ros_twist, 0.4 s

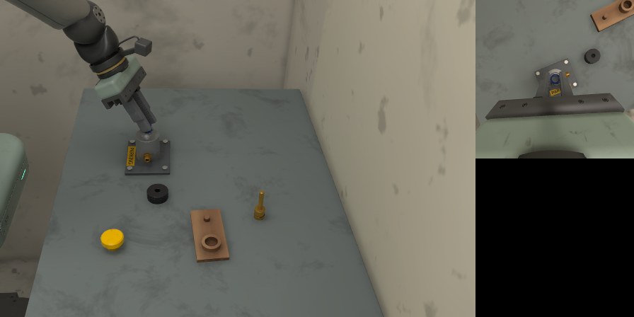R 416 82 93, 47 -14 -87, -28 -96 0, 18. Base. Camera 485 -790 684, 11 78 -61, 99 -8 6

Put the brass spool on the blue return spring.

twist: {linear: {x: 0.000, y: 0.000, z: -0.004}, angular: {x: 0.00, y: 0.00, z: 0.00}}
gripper: {position: 0.031}
cmd_vel: {linear: {x: 0.000, y: 0.000}, angular: {z: 0.000}}
